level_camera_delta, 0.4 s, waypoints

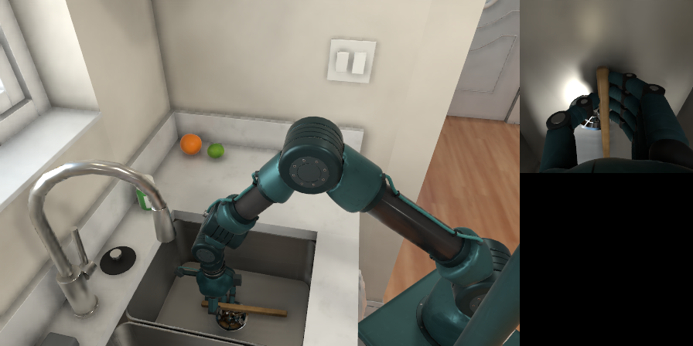R -123 928 583, 0 100 0, 14 0 99, 11, tips 0 -18 144, 35 10 146, 12 10 146, -12 10 146, -35 10 146. Camera 1643, -1 63 78, 100 1 0

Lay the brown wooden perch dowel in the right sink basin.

R500502500500500500506t500496500i500503500m500503500r500503500l500503500
